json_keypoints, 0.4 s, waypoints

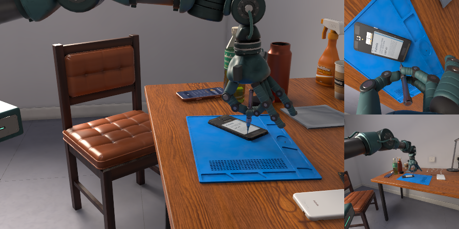R 674 480 69, 8 2 -100, 99 10 8, 0, tips 0 -11 128, 35 95 135, 12 6 130, -12 6 130, -35 88 140. Camera 1051 -299 404, -57 73 -37, 79 61 -1
{"arm": {"points": [665.3, 477.8, 188.7, 664.4, 478.8, 68.3, 684.2, 480.8, 69.8], "thumb": [0.0, -10.5, 127.6], "index": [34.5, 95.5, 134.7], "middle": [11.5, 6.0, 129.8], "ring": [-11.5, 5.8, 129.7], "little": [-34.5, 88.4, 140.3]}}

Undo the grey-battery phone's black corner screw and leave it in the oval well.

{"arm": {"points": [663.7, 481.5, 188.5, 665.9, 486.4, 68.2, 680.2, 471.9, 69.6], "thumb": [0.0, -7.1, 125.7], "index": [34.5, 94.9, 135.1], "middle": [11.5, 3.4, 128.5], "ring": [-11.5, 3.0, 128.5], "little": [-34.5, 92.7, 136.9]}}
